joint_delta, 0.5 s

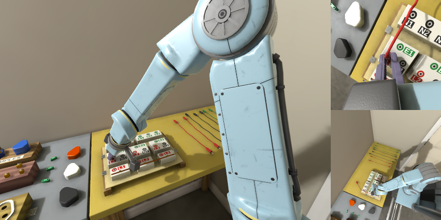R joints 8 15 38 128 -8 9 -11, 468 219 66, 42 36 -83, 65 -76 0, 10. Torso joints 349. Camera 0 198 426, 84 -35 -41, -39 -92 -4

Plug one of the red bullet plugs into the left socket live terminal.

R503499503500501502498490
